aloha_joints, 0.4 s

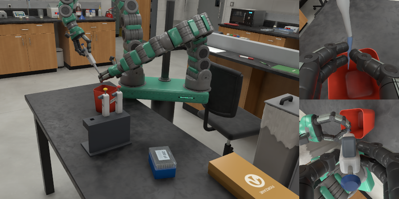R joints 65 1 12 25 3 33 51, 235 -456 335, 22 53 -82, -31 -76 -57, 19, tips 0 -18 144, 12 19 146, -12 19 146. L joints -62 7 31 28 -4 8 -8, 281 -358 196, -31 -75 -59, -84 50 -20, 0, tips 0 8 145, 12 -8 147, -12 -8 147. Camera 1640 -32 678, -92 -4 -40, -6 100 5
[-1.090, 0.126, 0.545, 0.490, -0.064, 0.135, -0.139, 0.00, 0.000, 0.008, 0.145, 0.012, -0.008, 0.147, -0.012, -0.008, 0.147, 1.136, 0.019, 0.205, 0.439, 0.049, 0.579, 0.884, 0.15, 0.000, -0.018, 0.144, 0.012, 0.019, 0.146, -0.012, 0.019, 0.146]

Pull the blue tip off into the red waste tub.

[-1.026, 0.137, 0.547, 0.506, -0.029, 0.126, -0.241, 0.00, 0.000, -0.008, 0.136, 0.012, 0.006, 0.140, -0.012, 0.004, 0.141, 1.136, 0.019, 0.205, 0.438, 0.049, 0.579, 0.884, 0.04, 0.000, 0.010, 0.130, 0.012, -0.006, 0.135, -0.012, -0.006, 0.135]
